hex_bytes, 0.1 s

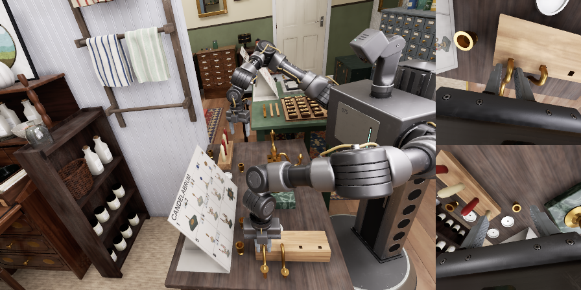R 26 577 1057, 0 100 0, 85 0 -53, 76. L 44 708 487, 1 100 -1, 99 -1 -13, 24. Base. Camera 780, -8 51 85, 99 15 0

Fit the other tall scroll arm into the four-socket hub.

8008008008008008004EE800800800800800800FFF800800800
